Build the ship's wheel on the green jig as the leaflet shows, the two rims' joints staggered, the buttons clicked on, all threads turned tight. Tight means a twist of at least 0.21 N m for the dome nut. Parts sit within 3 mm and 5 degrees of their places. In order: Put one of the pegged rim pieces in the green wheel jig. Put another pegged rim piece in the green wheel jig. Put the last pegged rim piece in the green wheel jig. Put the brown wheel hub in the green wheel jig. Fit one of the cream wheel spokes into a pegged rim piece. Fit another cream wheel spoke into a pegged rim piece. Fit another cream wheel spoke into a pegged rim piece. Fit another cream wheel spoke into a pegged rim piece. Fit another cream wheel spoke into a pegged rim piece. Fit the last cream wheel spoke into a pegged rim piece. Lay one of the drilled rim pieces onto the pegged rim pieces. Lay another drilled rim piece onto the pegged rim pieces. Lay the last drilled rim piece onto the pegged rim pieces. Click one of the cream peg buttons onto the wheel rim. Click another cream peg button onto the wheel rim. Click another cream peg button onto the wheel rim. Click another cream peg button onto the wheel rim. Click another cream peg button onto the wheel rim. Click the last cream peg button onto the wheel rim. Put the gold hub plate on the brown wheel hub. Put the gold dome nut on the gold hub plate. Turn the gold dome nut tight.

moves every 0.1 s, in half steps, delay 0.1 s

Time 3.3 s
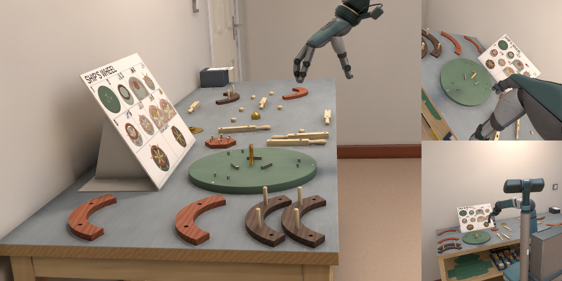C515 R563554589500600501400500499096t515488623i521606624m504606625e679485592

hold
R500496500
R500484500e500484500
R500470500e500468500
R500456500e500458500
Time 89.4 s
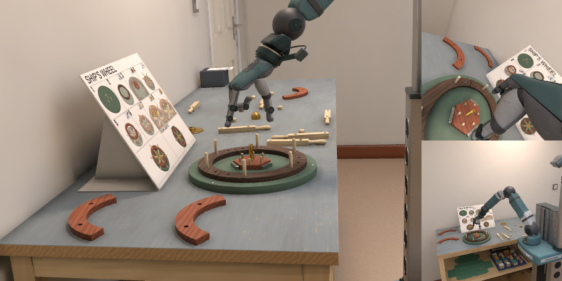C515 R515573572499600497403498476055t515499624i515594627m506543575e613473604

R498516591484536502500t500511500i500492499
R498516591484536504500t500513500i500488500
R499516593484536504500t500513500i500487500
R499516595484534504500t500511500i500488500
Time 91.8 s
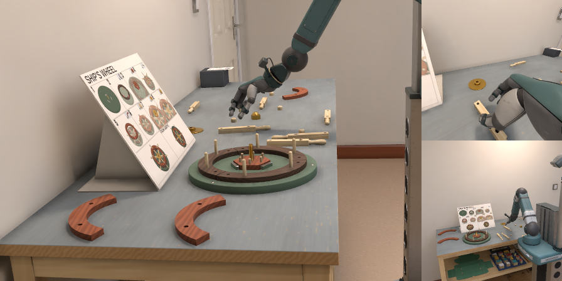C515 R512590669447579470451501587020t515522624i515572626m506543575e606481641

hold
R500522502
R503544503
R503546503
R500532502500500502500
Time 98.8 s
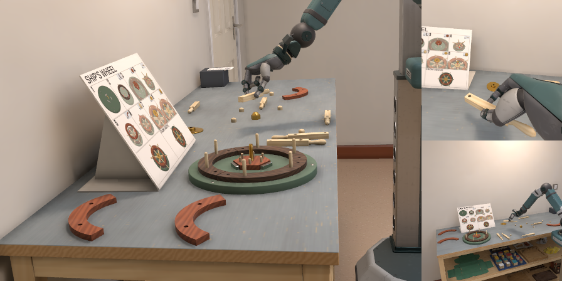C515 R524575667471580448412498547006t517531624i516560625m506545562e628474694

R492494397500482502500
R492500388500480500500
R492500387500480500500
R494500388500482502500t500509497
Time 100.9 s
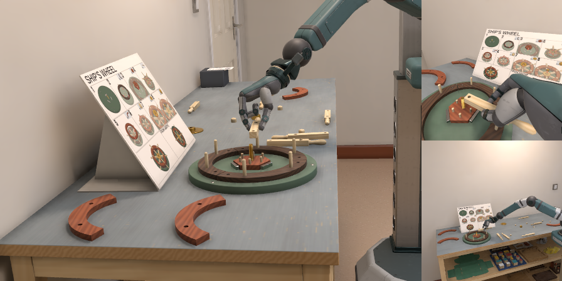C515 R519581589493581442400496506006t516532624i516560625m506545562e618500662

hold
Rt502509498
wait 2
R500502500498502499500
R498506500495506497500
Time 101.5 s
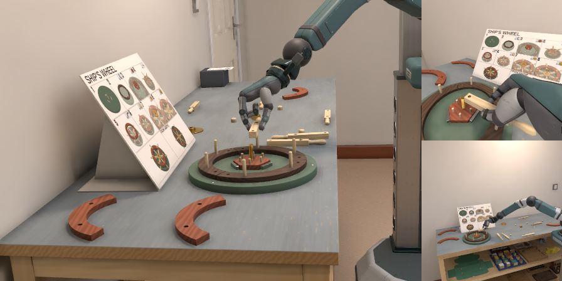C515 R519581589493581442400496506006t516531624i516560625m506545562e618500662

R498508500493506496500
R498508500493506496500
R500512500
R500516500
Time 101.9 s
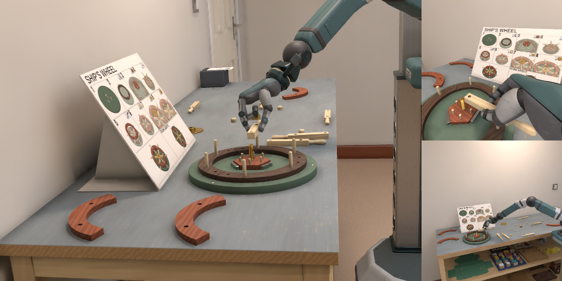C515 R519583589492579439401498511006t516531624i516560625m506545562e617501662

R500516500
R500510500500500500500
R500506502
R500504502
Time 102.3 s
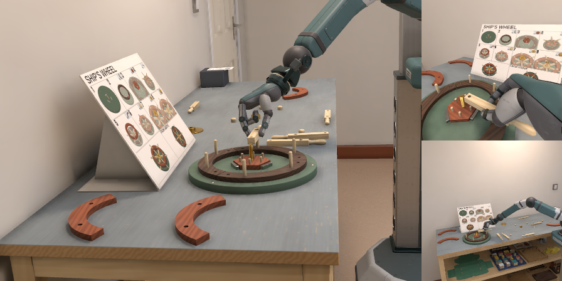C515 R519586589492579439401499511006t516531624i516560625m506545562e616503661

hold
hold
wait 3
R500504498502498501500
R501510498504496501500
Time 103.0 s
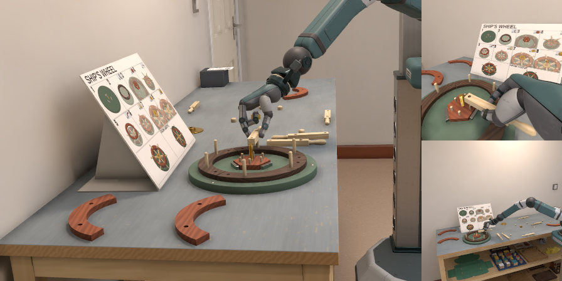C515 R519586589492579439401499511006t516531624i516560625m506545562e616503661

R501520498504496501500
R500526500
R500528500
R500522500
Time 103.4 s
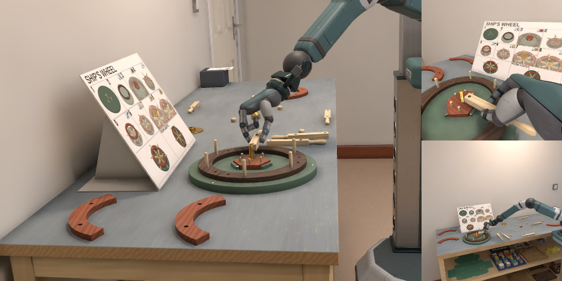C515 R519590588493580441400498509006t516531624i516560625m506545562e616505660

R500516500
R500508500
R500508500
hold
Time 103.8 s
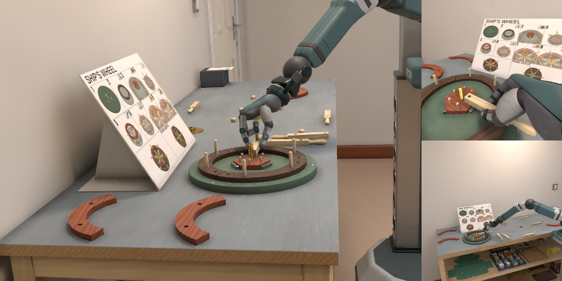C515 R519593589493580441400498509006t516531624i516560625m507545561e615507660

hold
R502506500
R500500500
hold
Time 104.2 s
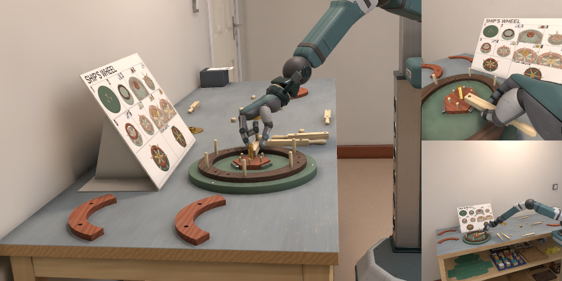C515 R519593589493580441400498509007t517531624i516560625m507545561e615507660

hold
hold
R500500500
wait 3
Rt501509498
Rt500504499i500496499
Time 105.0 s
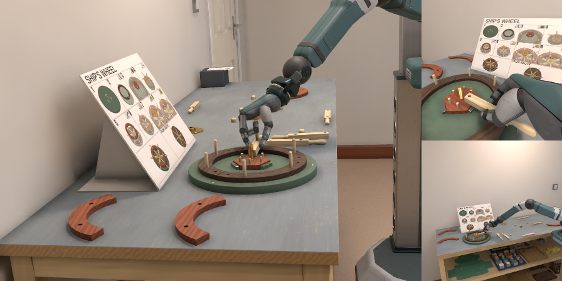C515 R519593589493580441400498509006t517531624i516560625m506545562e615507660

Rt500499500i500501500
Rt500498500i500502500
Rt500496500i500504500
Rt500493500i500508500m500499503
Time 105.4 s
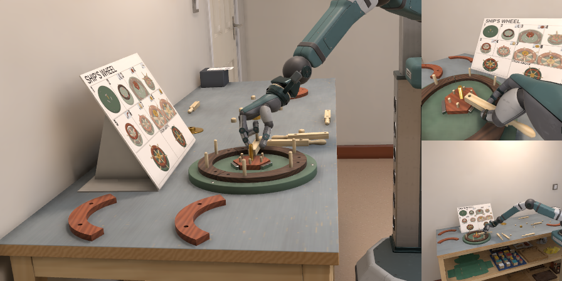C515 R519593589493580441400498509009t516530624i516562625m506545562e615507660

Ri499507500m500499505
Rt499497500m500499511
Rm500499509
R501488506502500500500m500498510
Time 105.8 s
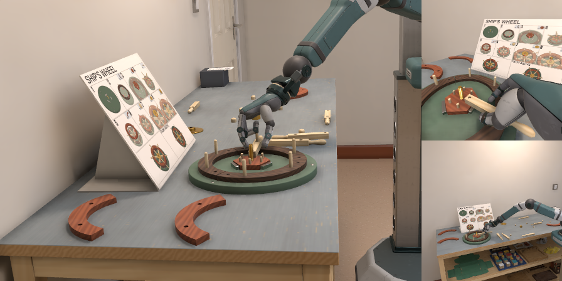C515 R519592589493580441400498509018t516524624i515569625m507543567e615506660

R506464517m499500510
R514458546507500502500m499501508
R524474580509500504500m500502501
R529494598513502501500m500500499
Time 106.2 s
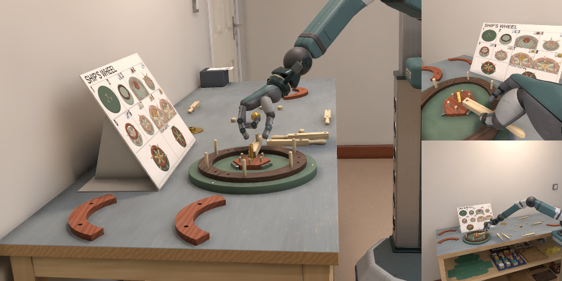C515 R520587593492582443400497509018t515524624i515570625m506543577e617500663

R532502601513502501500m500500498
R532502603515502500500m500500498
R533502605515502500500
R530502604515502500500
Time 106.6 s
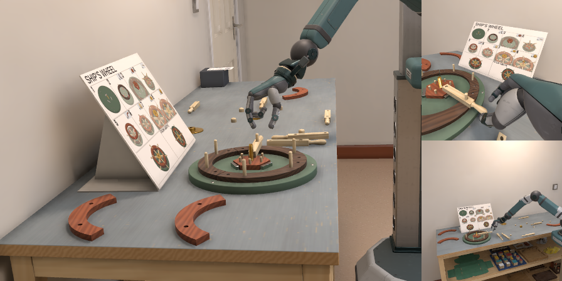C515 R527586615490586450401495510018t515524624i515569625m506543576e621488672

R530502604513504501500
R531502606512504499500
R531502606514504499500
R529504606514504499500
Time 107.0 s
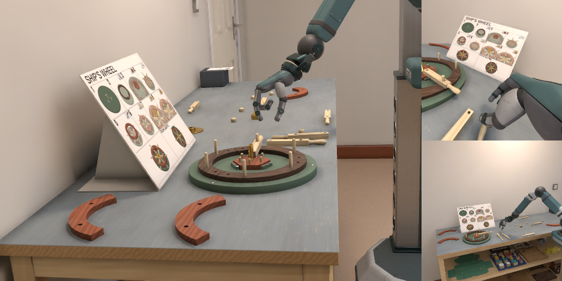C515 R533587637489590458401493512018t515524624i515569625m506544575e625479681

R528502604512506499500
R531502606512506497500
R531502606514506497500
R529504606514508497500
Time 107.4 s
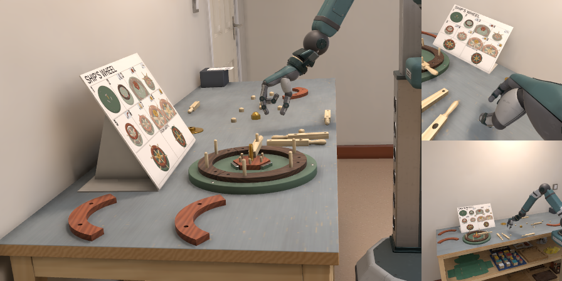C515 R540587659488594467401492515018t515524624i515569625m506544575e629473689

R529504606512508497500
R531502606512508497500
R531502608511508495500
R529502608511510495500
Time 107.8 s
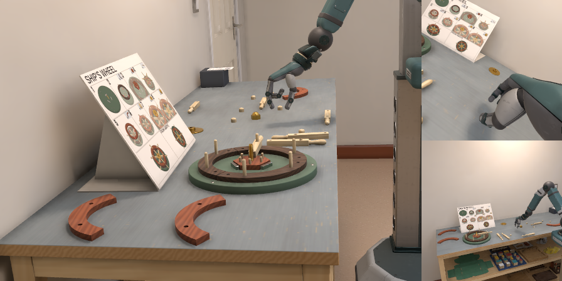C515 R547588681488596476402493520018t515524624i515569625m506544575e633469697

R529502608511510495500
R529502608511510495500
R529502608511512493500
R532504610511512493500
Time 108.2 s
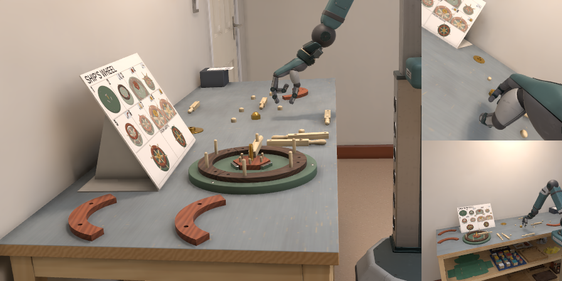C515 R553588703490598484404494526018t515524624i515569625m506544575e637467705

R531504608511512493500
R529502608511512493500
R530502610509512494500
R530502610509512494500
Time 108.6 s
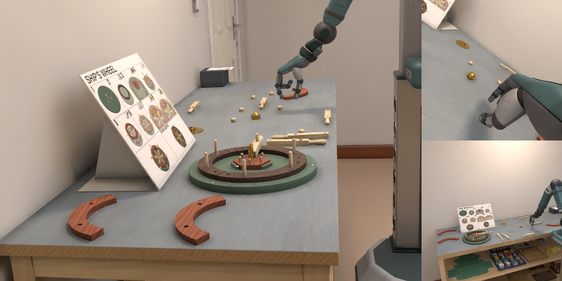C515 R559589725493599492406497534018t515524624i515569625m506544575e640466712

R526502611508512492500
R507502610508510492500
R481502606507508494500
R451502593505506497500
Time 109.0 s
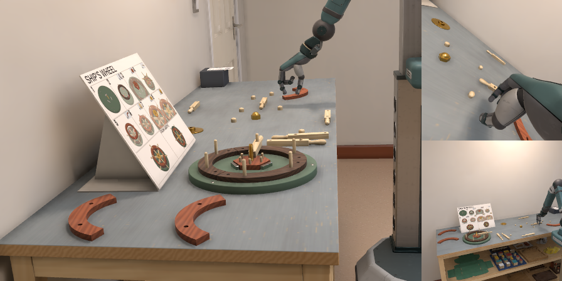C515 R564590748498600498409499542018t515524624i515569625m506544575e641467720

R426502574
R419502556
R429500539
R449498525
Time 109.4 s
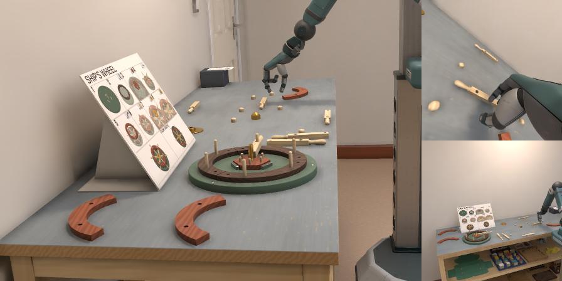C515 R550590764500600500410500545018t515524624i515569625m506544575e632474727

R467498515
R482500509
R489500505500500500500
hold
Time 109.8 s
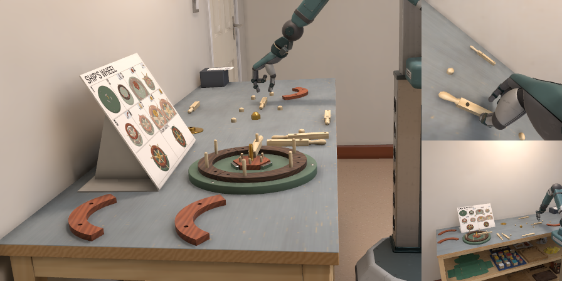C515 R542590768500600500410500544018t515524624i515569625m506544575e628478729

hold
hold
R498522499t500498500i500502500
R493542498
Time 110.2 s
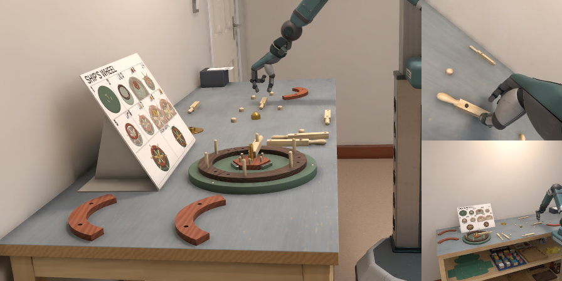C515 R541590768500600500410500544018t515524624i515569625m506544575e628479729

R493546498t500499500
R498532499
R502520500
R500514500
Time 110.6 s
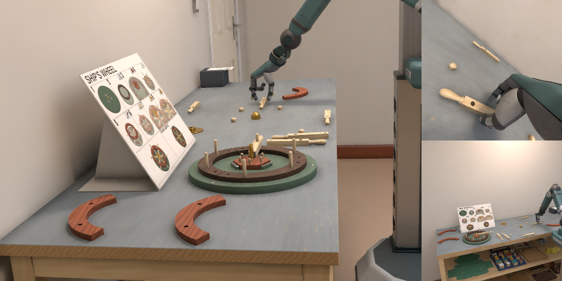C515 R540598768500600500410500544020t515522624i515571625m506544575e624483731

R500510500
R500506500
hold
hold
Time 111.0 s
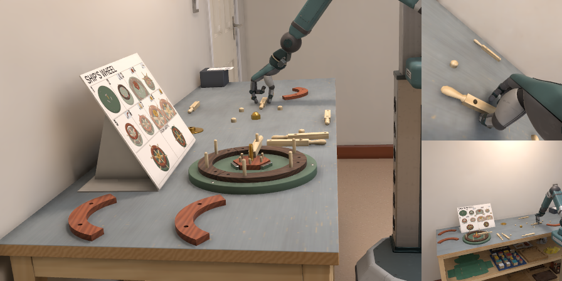C515 R540600768500600500410500544020t515522624i515571625m506544575e623484731

hold
Rt500505500i500496500
hold
Ri500496500
Rt500504500i500495500
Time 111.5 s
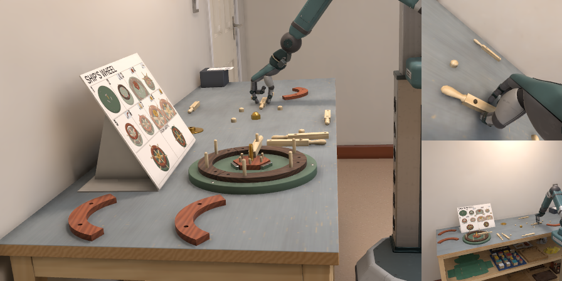C515 R540601768500600500410500544015t515526624i516568625m506544574e623485731

Rt500504500
Ri500495500
Rt500504500i500495500
Rt500504500i500495500
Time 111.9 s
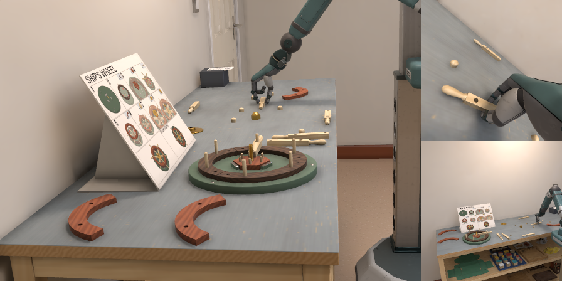C515 R540600768500600500410500544009t515530624i516563626m506544574e623485731

Rt499500500i500499500
Rt500504498i500495498m500500499
Rt500508497i501492497m500500497
Rt501510497i501490497
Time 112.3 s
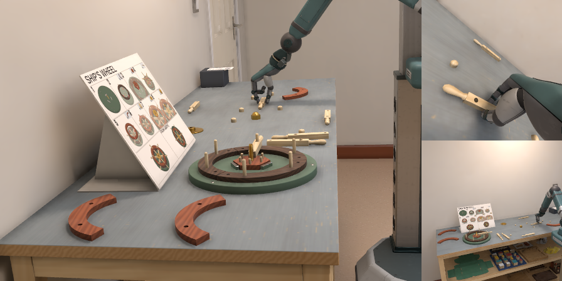C515 R540600768500600500410500544007t515531624i515561625m506544574e623485731

R501482498m500500497
R502450493m500500497
R510428481500498500500m500500497
R520420464500496500500m500500497
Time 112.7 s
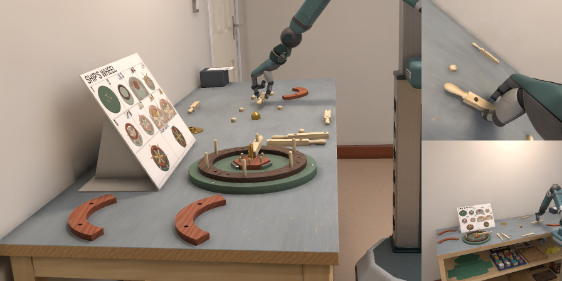C515 R541594767500600500410500544006t515531624i516560625m506544570e625482730

R527420450500494500500
R529422443500494500500m500500497
R529424443498494499500
R529424443498492499500
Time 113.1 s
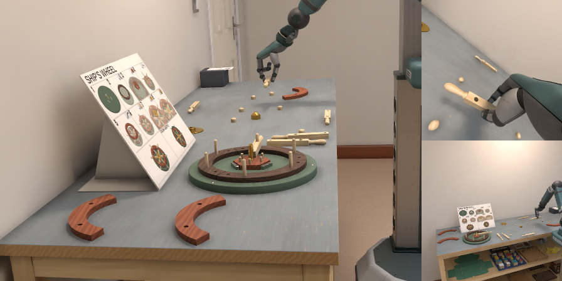C515 R546577756499600500408499540006t515531624i516560625m506544567e636470722

R527426444500492498500m500500497
R525434450500494500500
R516454465498496500500
R508478482m500501498
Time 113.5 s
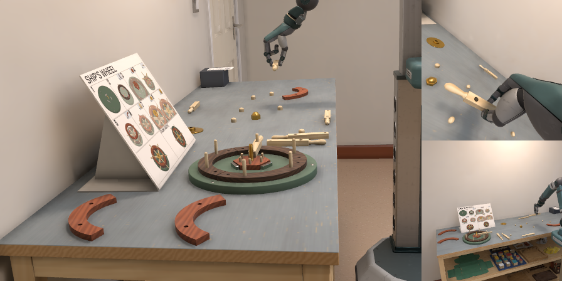C515 R552563746499600499407499536006t515531624i516560625m507544564e648462715

hold
hold
hold
B502500500
B509500500
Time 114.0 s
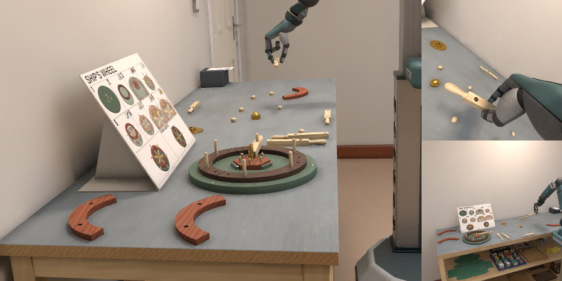C515 R553561745500600499407500536007t515531624i516560625m507545563e651461713

B518500500
B528500500
B537500500
B546500500
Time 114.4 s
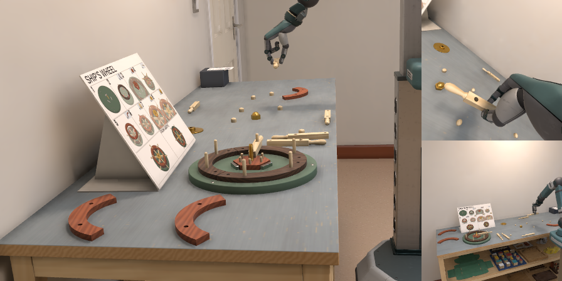C515 R551561738500600499407500536007t515531624i516560625m507545563e649461707

R500500498 B553500500
B559500500
B564500500
B568500499
